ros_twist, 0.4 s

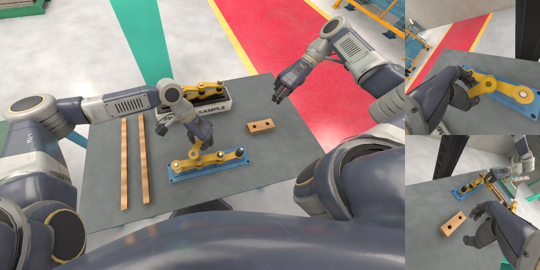R 465 -404 190, 0 1 -100, -42 91 0, 48, tips 15 15 125, 24 78 125, 6 79 125, -10 40 66, -22 39 60. L 335 -33 134, -1 10 -99, 53 85 8, 22, tips 14 -27 124, 24 -64 126, 6 -65 125, -10 -43 56, -22 -42 51. Base. Head -9 62. Camera 99 -12 660, 46 -7 -89, -16 -99 0

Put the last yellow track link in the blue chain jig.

right_twist: {linear: {x: 0.014, y: -0.020, z: -0.032}, angular: {x: 0.00, y: 0.00, z: 0.00}}
right_gripper: {position: 0.048}
right_thumb: {thumb_x: 0.000, thumb_y: 0.000, thumb_z: 0.000}
right_index: {index_x: 0.000, index_y: 0.000, index_z: 0.000}
right_middle: {middle_x: 0.000, middle_y: 0.000, middle_z: 0.000}
right_ring: {ring_x: 0.000, ring_y: 0.000, ring_z: 0.000}
right_little: {little_x: 0.000, little_y: 0.000, little_z: 0.000}
left_twist: {linear: {x: -0.060, y: -0.216, z: 0.004}, angular: {x: 0.21, y: 0.27, z: -1.56}}
left_gripper: {position: 0.007}
left_thumb: {thumb_x: 0.000, thumb_y: 0.000, thumb_z: 0.000}
left_index: {index_x: 0.000, index_y: 0.000, index_z: 0.000}
left_middle: {middle_x: 0.000, middle_y: 0.000, middle_z: 0.000}
left_ring: {ring_x: 0.000, ring_y: 0.000, ring_z: 0.000}
left_little: {little_x: 0.000, little_y: 0.000, little_z: 0.000}
cmd_vel: {linear: {x: 0.000, y: 0.000}, angular: {z: 0.000}}
head: {pan: 0.00, tilt: 0.00}
